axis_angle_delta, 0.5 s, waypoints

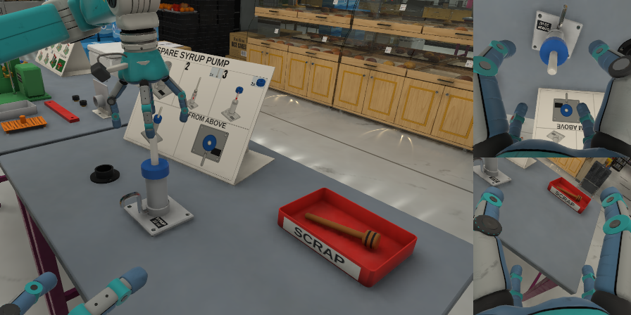R 390 -117 184, 53 80 -30, 72 -60 -34, 126, tips 0 -73 123, 72 0 123, 0 72 123, -72 0 123. L 386 320 214, 7 0 -100, -99 -9 -6, 105, tips 0 60 123, 59 0 123, 0 -59 123, -59 0 123. Base. Camera 472 -319 453, 11 89 -45, 99 -10 4

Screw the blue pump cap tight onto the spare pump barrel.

right position: 0.0 0.0 0.0
left position: -1.3 -0.1 2.9; rotation: 0.04 -0.97 0.24 23.1; gripper: 10.6; thumb: 0.0 0.0 0.0; index: 0.0 0.0 0.0; middle: 0.0 -0.1 0.0; ring: -0.1 0.0 0.0
base: 0.0 0.0 0.0
